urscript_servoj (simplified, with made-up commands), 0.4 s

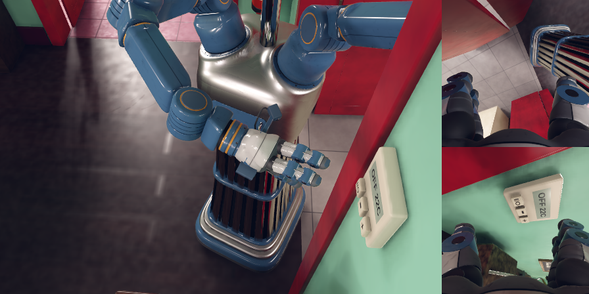R joints -6 61 49 70 17 35 -61, 512 284 1504, -3 97 -24, 30 24 92, 115, tips 0 -72 116, 15 70 117, -15 71 117. L joints 42 33 -35 137 -70 -12 92, 120 444 1086, 0 0 -100, 0 -100 0, 115, tips 0 72 116, 15 -71 117, -15 -71 117. Torso joints 479. Camera 872 340 2105, -48 -28 -83, -47 88 -3
right: servoj([-0.0976, 1.0616, 0.8490, 1.2156, 0.2891, 0.6120, -1.0618])
right: rq_move(0)
right: set_thumb([0.000, -0.072, 0.116])
right: set_index([0.015, 0.070, 0.117])
right: set_middle([-0.015, 0.071, 0.117])
left: servoj([0.7295, 0.5773, -0.6117, 2.3859, -1.2170, -0.2092, 1.6071])
left: rq_move(0)
left: set_thumb([0.000, 0.072, 0.116])
left: set_index([0.015, -0.071, 0.117])
left: set_middle([-0.015, -0.071, 0.117])
set_torso([0.479])

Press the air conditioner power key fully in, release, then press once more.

halt
